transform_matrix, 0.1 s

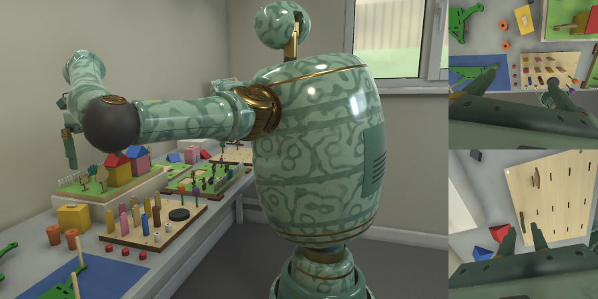R 633 -332 91, 0 1 -100, -97 -26 0, 32. L 404 439 207, 0 0 -100, 0 -100 0, 110. Base. Camera -338 862 420, 61 -75 -25, -79 -62 -5
right matrix: 0.260 -0.966 -0.005 0.633 -0.966 -0.260 0.006 -0.332 -0.007 0.003 -1.000 0.091; gripper: 0.032
left matrix: 1.000 0.000 0.004 0.404 0.000 -1.000 0.001 0.439 0.004 -0.001 -1.000 0.207; gripper: 0.110
base: 0.000 0.000 0.000

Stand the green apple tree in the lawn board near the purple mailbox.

right matrix: 0.260 -0.966 0.001 0.634 -0.966 -0.260 0.002 -0.332 -0.002 -0.001 -1.000 0.064
